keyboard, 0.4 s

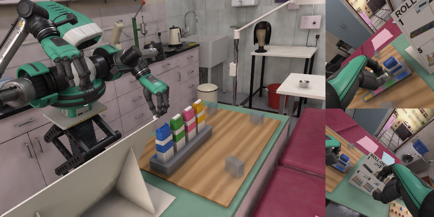R -258 188 641, 1 100 -1, 79 -1 -61, 38, tips 15 20 125, 24 73 125, 6 73 126, -10 41 66, -21 39 59. L -50 355 771, 3 100 -2, -78 4 63, 8, tips 15 -36 124, 24 -59 126, 6 -59 125, -10 -41 62, -21 -40 56. Base. Camera 546, -3 40 91, 100 9 0

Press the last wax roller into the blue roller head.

R> x1 L> d12 r8 s52 i1 q1 j1 x8
